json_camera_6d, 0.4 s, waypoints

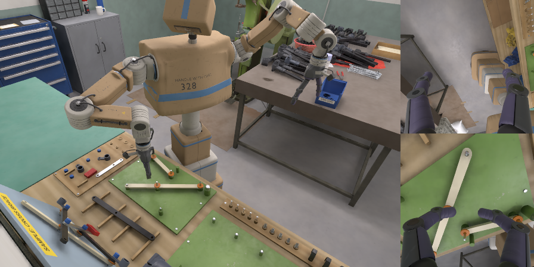R -237 171 1117, -4 79 61, -35 -58 73, 36, tips 0 -27 130, 0 26 131. L 442 -150 1044, -3 79 61, -87 29 -41, 126, tips 0 75 146, 0 -74 147. Base. Camera 900, 3 -79 -61
{"right": {"position": [-0.237, 0.171, 1.117], "rotation": [-0.937, 0.185, -0.297, -0.348, -0.583, 0.735], "gripper": 0.036, "thumb": [0.000, -0.027, 0.130], "index": [0.000, 0.026, 0.131]}, "left": {"position": [0.442, -0.150, 1.044], "rotation": [0.496, 0.544, -0.676, -0.868, 0.286, -0.407], "gripper": 0.126, "thumb": [0.000, 0.075, 0.146], "index": [0.000, -0.074, 0.147]}, "base": [0.000, 0.000, 0.000]}

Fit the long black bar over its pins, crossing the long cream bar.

{"right": {"position": [-0.237, 0.172, 1.117], "rotation": [-0.937, 0.184, -0.297, -0.347, -0.583, 0.735], "gripper": 0.032, "thumb": [0.000, -0.024, 0.130], "index": [0.000, 0.024, 0.131]}, "left": {"position": [0.442, -0.149, 1.045], "rotation": [0.496, 0.545, -0.676, -0.868, 0.285, -0.408], "gripper": 0.126, "thumb": [0.000, 0.075, 0.146], "index": [0.000, -0.074, 0.147]}, "base": [0.000, 0.000, 0.001]}
